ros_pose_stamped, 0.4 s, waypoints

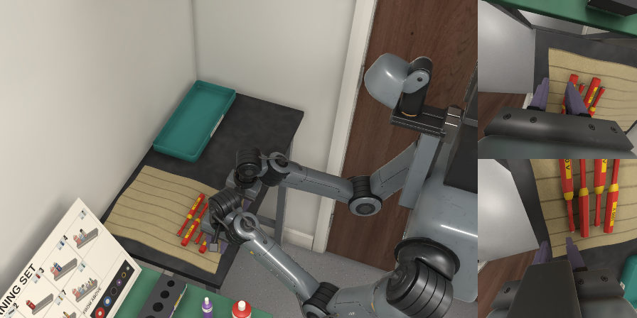R 558 -78 892, 14 0 -99, 99 -2 14, 34. L 562 81 891, 14 0 -99, 99 -2 14, 33. Base. Camera 156 922 2292, 25 -62 -74, -93 -38 0
right_pose: {position: {x: 0.5584, y: -0.0780, z: 0.8916}, orientation: {x: 0.713, y: 0.697, z: 0.049, w: 0.050}}
right_gripper: {position: 0.0344}
left_pose: {position: {x: 0.5619, y: 0.0810, z: 0.8905}, orientation: {x: 0.711, y: 0.699, z: 0.048, w: 0.049}}
left_gripper: {position: 0.0329}
base: {forward: 0.0000, left: 0.0000, turn_left: 0.000}

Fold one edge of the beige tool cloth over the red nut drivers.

right_pose: {position: {x: 0.5608, y: -0.0780, z: 0.8545}, orientation: {x: 0.715, y: 0.699, z: 0.007, w: 0.005}}
left_pose: {position: {x: 0.5629, y: 0.0819, z: 0.8538}, orientation: {x: 0.713, y: 0.701, z: 0.005, w: 0.005}}
base: {forward: 0.0000, left: -0.0002, turn_left: 0.000}
